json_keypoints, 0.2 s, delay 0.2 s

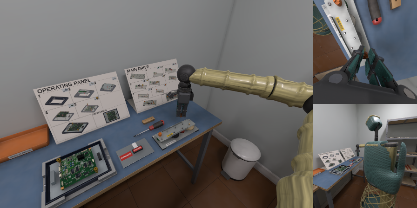R 663 -364 112, 0 0 -100, 91 -41 0, 14. Base. Head -20 35. Camera 133 -30 608, 77 -27 -58, -33 -94 0
{"arm": {"points": [662.3, -364.5, 232.2, 647.0, -357.2, 112.1, 678.3, -371.2, 112.2]}, "base": [0.0, 0.0, 0.000], "head": [-0.341, 0.619]}

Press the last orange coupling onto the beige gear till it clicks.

{"arm": {"points": [631.9, -403.1, 224.3, 622.5, -399.1, 104.3, 640.3, -408.2, 104.3]}}
